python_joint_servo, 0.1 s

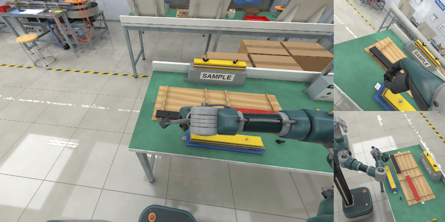R joints 83 40 -98 131 40 -78 83, 443 -13 90, 2 0 -100, 97 25 2, 7, tips 15 35 124, 24 59 125, 6 56 125, -10 42 56, -22 42 51. Torso joints 663. Base. Camera 129 9 572, 62 10 -78, 16 -99 0
arm.servo_j([1.450, 0.705, -1.711, 2.287, 0.694, -1.355, 1.457])
arm.gripper.move(0.007)
arm.move_thumb(0.015, 0.035, 0.124)
arm.move_index(0.024, 0.059, 0.125)
arm.move_middle(0.006, 0.056, 0.125)
arm.move_ring(-0.010, 0.042, 0.056)
arm.move_little(-0.022, 0.042, 0.051)
torso.move(0.663)
base.move(0.000, 0.000, 0.000)

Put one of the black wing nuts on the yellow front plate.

arm.servo_j([1.481, 0.866, -1.752, 2.307, 0.727, -1.126, 1.228])
arm.gripper.move(0.000)
arm.move_thumb(0.016, 0.048, 0.120)
arm.move_index(0.023, 0.052, 0.123)
arm.move_middle(0.006, 0.051, 0.123)
